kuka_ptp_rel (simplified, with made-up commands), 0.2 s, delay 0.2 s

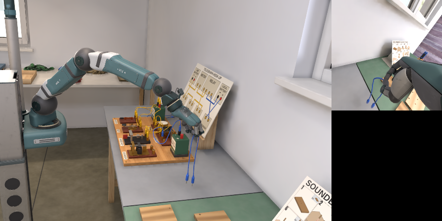R joints 45 39 67 31 30, 601 -501 272, 33 10 -94, 36 -93 3, 0, tips 18 39 107, 20 51 108, 7 44 66. Torso joints 649. Base. Camera 38 -1443 755, 39 86 -33, 92 -39 7

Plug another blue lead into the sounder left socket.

PTP_REL {A1 -1.43, A2 -1.30, A3 6.56, A4 -5.27, A5 -0.14}
